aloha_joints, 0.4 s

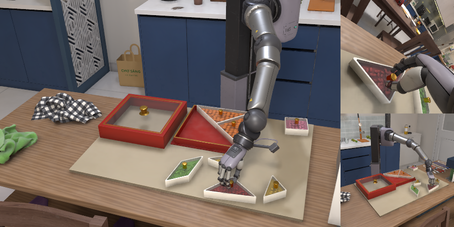R joints 86 34 -35 36 0 -27 63, 463 -657 56, 0 -10 -100, 5 -99 10, 20, tips 13 21 105, 20 54 106, 5 55 106, -8 34 55. Torso joints 800. Base. Camera 1122 -1307 852, -71 48 -51, 59 81 -6
[1.507, 0.596, -0.613, 0.628, 0.001, -0.477, 1.093, 0.25, 0.013, 0.021, 0.105, 0.020, 0.054, 0.106, 0.005, 0.055, 0.106, -0.008, 0.034, 0.055, 0.800, 0.000, 0.000, 0.000]

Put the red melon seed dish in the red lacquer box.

[1.497, 0.607, -0.597, 0.608, 0.006, -0.486, 1.085, 0.00, 0.012, 0.029, 0.105, 0.020, 0.043, 0.106, 0.005, 0.046, 0.106, -0.009, 0.034, 0.055, 0.800, 0.000, 0.000, 0.000]
